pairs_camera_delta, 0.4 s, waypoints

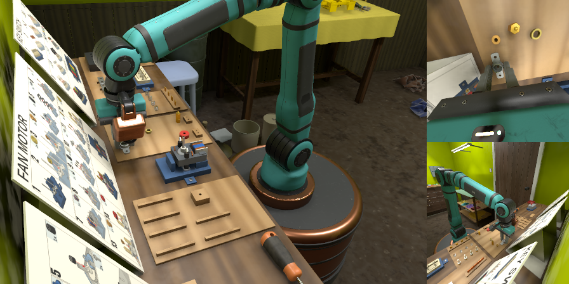R -227 -1 931, -7 82 58, 91 -19 37, 26. Camera 565, 7 -82 -57

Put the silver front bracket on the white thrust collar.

position x=+0 y=-4 z=-4 rotation rx=-0.5 ry=+0.2 rz=-0.1 grip=-11
